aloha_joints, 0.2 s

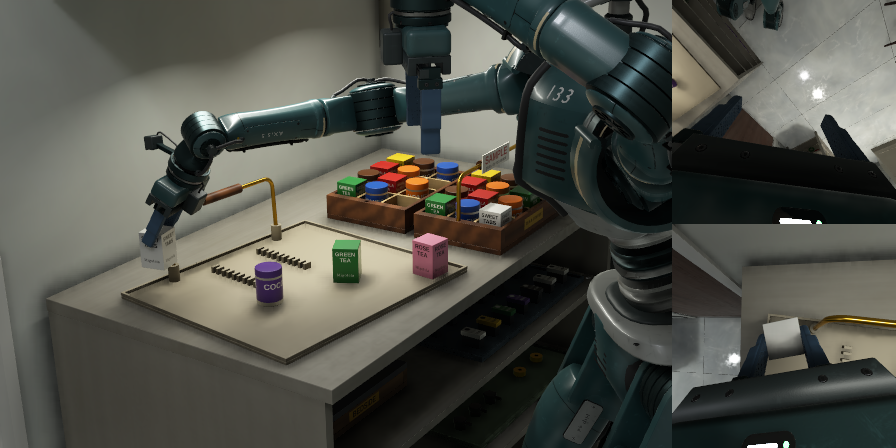R joints 75 26 -72 50 -131 71 53, 707 -305 116, 44 -23 -87, -45 -89 0, 43. L joints 148 56 -107 106 -50 111 -128, 334 269 437, 0 0 -100, 0 100 0, 110. Torso joints 433. Base. Camera 505 1489 776, -5 -94 -35, -100 7 -3
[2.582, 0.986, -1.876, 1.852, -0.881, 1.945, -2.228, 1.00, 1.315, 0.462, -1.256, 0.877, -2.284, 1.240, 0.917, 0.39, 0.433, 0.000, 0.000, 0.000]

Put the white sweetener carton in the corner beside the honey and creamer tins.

[2.582, 0.986, -1.875, 1.852, -0.881, 1.945, -2.228, 1.00, 1.379, 0.479, -1.241, 0.915, -2.260, 1.321, 0.900, 0.30, 0.433, 0.000, 0.000, 0.000]
